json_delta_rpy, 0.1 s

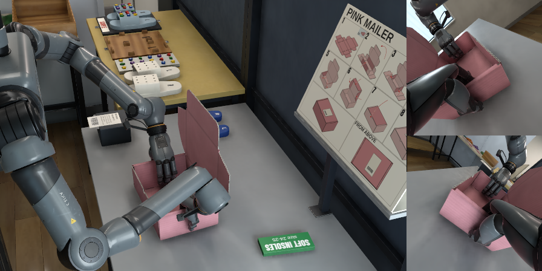R 473 -143 31, 0 6 -100, -10 99 6, 3, tips 17 38 122, 25 58 124, 6 58 123, -14 59 120. L 447 107 31, -1 0 -100, -10 100 1, 34, tips 17 -21 124, 26 -72 125, 6 -72 125, -15 -72 121. Base. Camera 154 -1181 1053, 27 79 -55, 95 -32 1

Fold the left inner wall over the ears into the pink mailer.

{"right": {"grip": 0.00}, "left": {"position": {"x": 0.2, "y": 1.0, "z": 0.0}, "grip": 0.29, "thumb": {"thumb_x": 0.0, "thumb_y": -3.0, "thumb_z": 0.0}, "middle": {"middle_x": 0.0, "middle_y": -1.0, "middle_z": 0.0}, "ring": {"ring_x": 0.0, "ring_y": 3.0, "ring_z": 0.0}}}
